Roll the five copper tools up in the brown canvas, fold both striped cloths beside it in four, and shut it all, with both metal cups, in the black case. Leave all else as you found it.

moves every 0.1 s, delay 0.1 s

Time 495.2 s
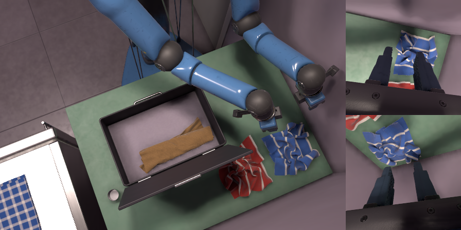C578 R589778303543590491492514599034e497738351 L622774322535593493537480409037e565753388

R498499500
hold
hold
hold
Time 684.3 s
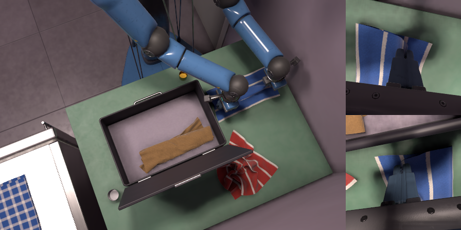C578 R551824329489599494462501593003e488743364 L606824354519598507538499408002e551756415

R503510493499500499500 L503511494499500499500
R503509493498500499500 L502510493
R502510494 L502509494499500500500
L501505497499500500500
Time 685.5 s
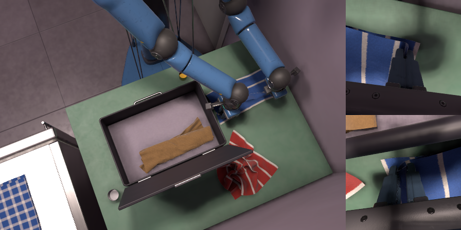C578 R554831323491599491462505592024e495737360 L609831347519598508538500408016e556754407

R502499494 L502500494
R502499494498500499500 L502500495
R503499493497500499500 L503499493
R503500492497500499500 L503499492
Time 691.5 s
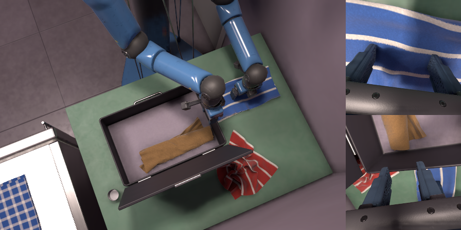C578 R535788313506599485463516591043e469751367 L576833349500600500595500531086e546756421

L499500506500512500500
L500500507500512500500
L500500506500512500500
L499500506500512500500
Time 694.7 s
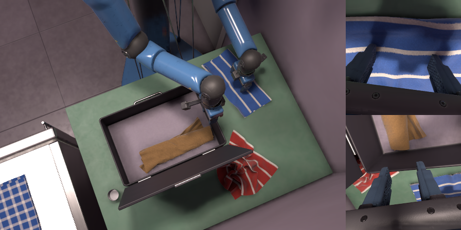C578 R535788313506599485463516591043e469751367 L572833362500600500538500408086e541756433

L500500500
hold
L500500500500501500500
L500500501500505500500
L501500502500509500500
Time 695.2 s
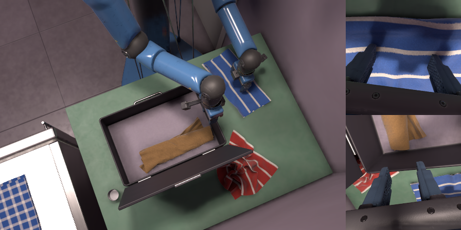C578 R535788313506599485463516591043e469751367 L572833362500600500535500406086e541756433

L501500502500511500500
L501499502500511500500
L501493502
L500487501500502500500
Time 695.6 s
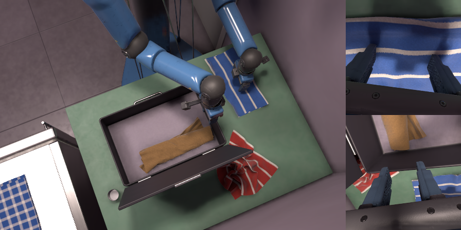C578 R535788313506599485463516591043e469751367 L573831363500600500522500402086e540756434

L500484500
L500485500
L500491500
L500497500
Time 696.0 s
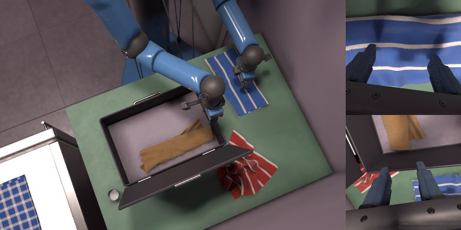C578 R535788313506599485463516591043e469751367 L573826363500600500521500402086e540755435

hold
hold
R510503504502500500500 L509493492500498501488
R521506509504500499500 L518487483499497503476
R525507510504499499500 L521485480499496503500
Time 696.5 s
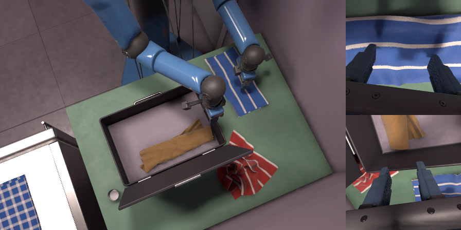C578 R538789314506599487463514592043e472750366 L575823361499600500523500403086e542756430

R525508510503499499500 L521486481500496503464
R524507510503500499500 L521485481500496503500
R523507510504500499500 L520485482499497503489
R522510510504500499500 L515489485499497502500
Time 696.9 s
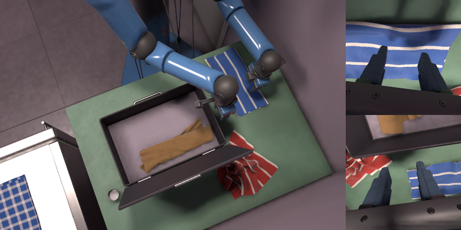C578 R549793318507599492462510592043e478747364 L585817352494600499529500404048e548756420

R520513509503500499500 L510494488500497502500
R519515508502500499500 L509495489500498502500
R518515508502500499500 L509495490500498502497
R519515508503499499500 L509495490501498502500
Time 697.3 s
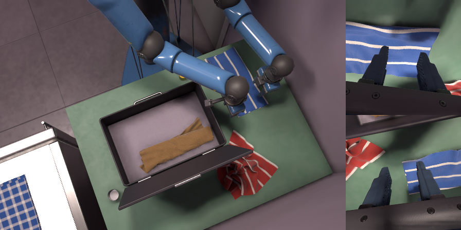C578 R558799322508600497462506592043e484744363 L590814346490600498532501405045e552755414

R519515508503500499500 L509496489501498502500
R519514507502500499500 L509495488500497502500
R519515508502500499500 L508495489500497502497
R519515508503500499500 L508495490500498501500
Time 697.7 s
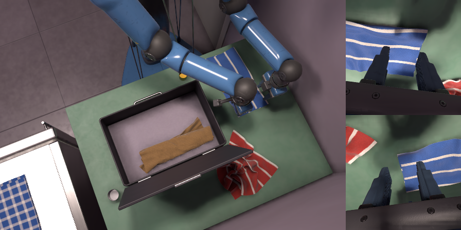C578 R566806325509600501462503592043e491740361 L594812341487599498536503407042e556754408

R518513507 L508495490500498501500
R511508505501500500500 L505498494
L502499498
R500499500
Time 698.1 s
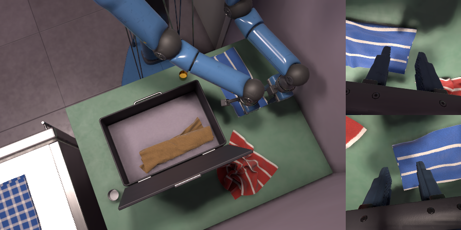C578 R573811328509600504462500593043e496736360 L597811338486599498538504408042e559753404

hold
hold
hold
R500502500 L500502500
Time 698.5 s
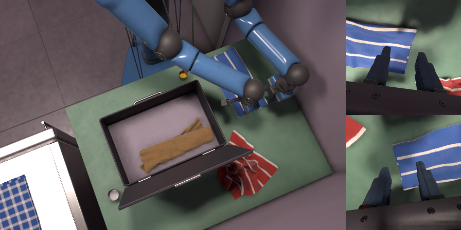C578 R572811328509599504462500592043e496736360 L597811338486599498538504408042e559753405

R500509500e499510500 L500509500e500509500
R500517500e499519500 L500517500e500518500
R500522500e499523500 L500521500e500522500
R500521500e500521500 L500521500e500521500
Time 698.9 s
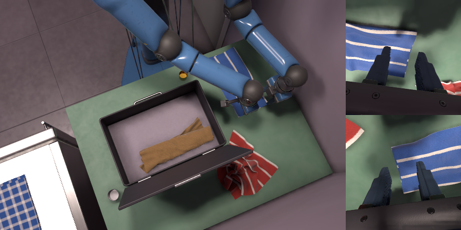C578 R572816328509599504462500592043e496742360 L597816338486599498538504408042e559760405

R500519500e499521500 L500519500e500520500
R500512500e499515500 L500512500e500514500
hold
hold
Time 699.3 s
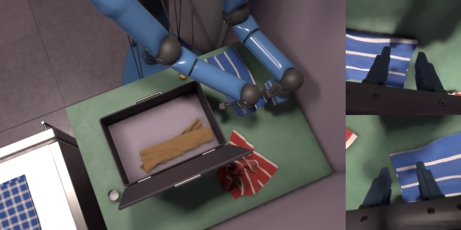C578 R573823328509599504462500592043e496749360 L597823338486599498538504408042e559766404

hold
hold
hold
R501506499501500500500 L499506499
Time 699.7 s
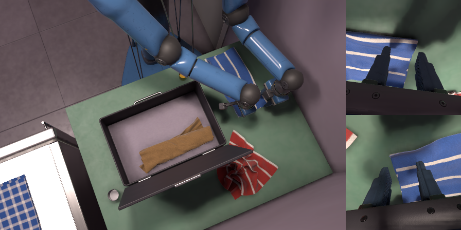C578 R572823328510599504462500592043e496748360 L597823338486599498538504408042e559765404

R503512499502500500500 L499512498501500499500
R503513498502500501500 L499514497501500498500
R503513498502500501500 L499513496500500498500
R502513499 L499512498
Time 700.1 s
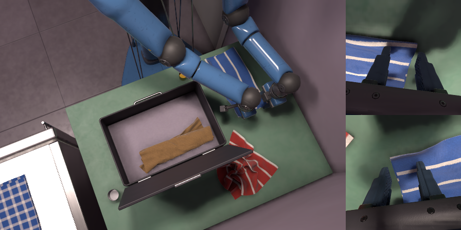C578 R574829327508599507462497592043e501743357 L596829337488599499538504408042e559765404

R500511500 L499511500500500499500
R499508500 L500509500
R499506500500500500494 L500506500500500500495
R500503501 L500503501
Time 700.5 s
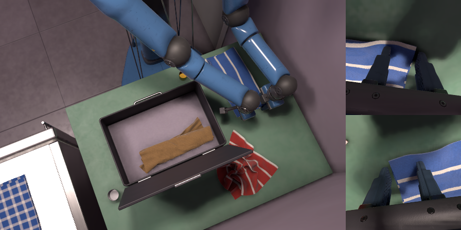C578 R574832327508599507462497592043e504740355 L596833337489599499538504408042e559765403

R499502502500500500489 L499502502500500500490
R499502502 L499502503
R499503502500500500495 L499502502500500500496
R498502503 L498502503
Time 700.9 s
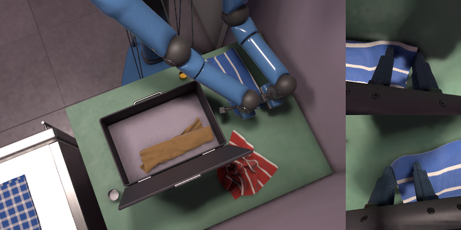C578 R574832328509599507462496592028e504740355 L596833337489599499538504408028e558765404

R498502503500500500496 L498502503500500500495
R498502504 L499502503
R498503503500500500495 L499502503500500501495
R498502503 L498502504
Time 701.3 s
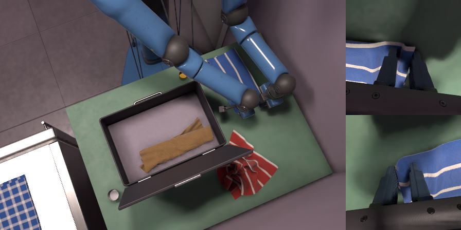C578 R573832329509599507462496592019e502742357 L595833338489599500538504408018e558766405

R498502503500500500495 L499502503500500500496
R498502503 L499502503
R498503503500499500493 L499502503500500500493
R498503504500499500493 L498502504500500501493
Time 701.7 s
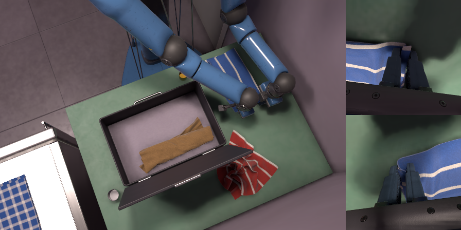C578 R573832330509599507462497592009e501744358 L595833340489599499538504408011e557766406

R497502505500500500495 L498502505500500501495
R497502504500500501495 L499502504500500500495
L499502502500500500495
hold
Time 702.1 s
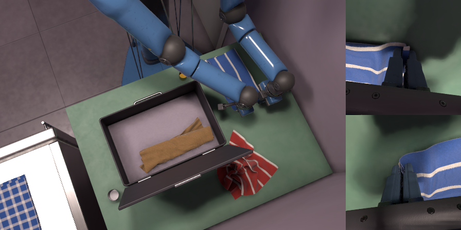C578 R572832331509599507461497592008e500745359 L594833340489599499538503408010e557766407

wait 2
R499498501 L500497502
R498493501 L500493502
R498490501 L500490501
R498490501 L499489502
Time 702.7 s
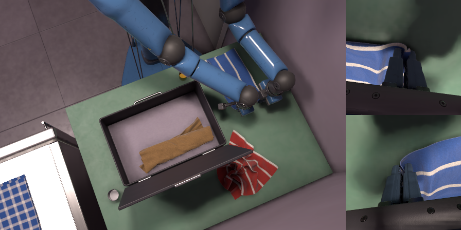C578 R572830331509599507461497592008e498747360 L594831341488599499538504408010e556767407

R498488503 L498488504
R497487505499500500500 L498486505499500499500
R497486505 L499485505
R497486506499500499500 L498486506
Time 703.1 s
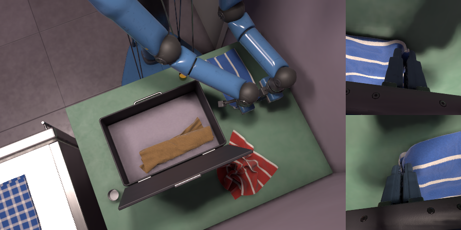C578 R571825333509599506461497592008e495750362 L594825342489599498538502408010e555767410

R497486506 L498486506499500500500
R497487506499500500500 L498486506
R498486505 L498486506
R497488505499500500500 L499487505499500499500
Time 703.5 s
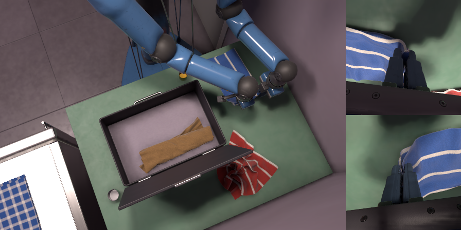C578 R570819336510599505461499592008e491753364 L593819345489599497538501408010e553768412

R498492503 L500492503
hold
hold
hold
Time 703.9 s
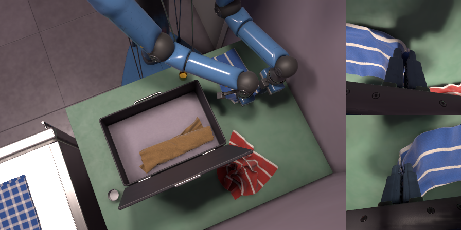C578 R570816337510599504461500592008e490754365 L592816346490599496538500408010e552768413

R500499499 L500498500
R499493500e500493500 L500492500e501493499
R499485500e500484500 L500485501e501484499
R500478500e500479500 L500478501e501479499
